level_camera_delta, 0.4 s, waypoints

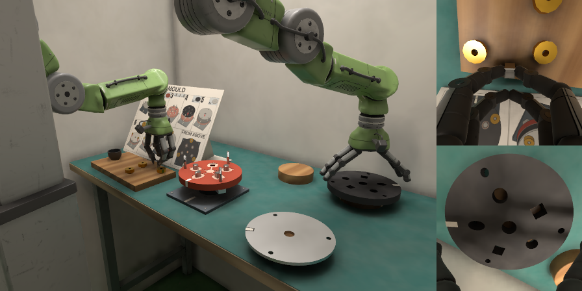R 383 350 768, 0 100 0, -100 0 7, 126, tips 19 -101 127, 18 102 129, -18 102 129, -18 -101 130. L -200 362 992, 0 100 0, -79 0 61, 9, tips 18 13 146, 18 -12 146, -18 -6 143, -18 6 143. Base. Camera 406, -1 30 95, 100 2 0

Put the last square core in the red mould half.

R500500500t500500500i500500500m500500500r500499499 L538454478500487500491t500488495i500515494m500508496r500491496 B500500500
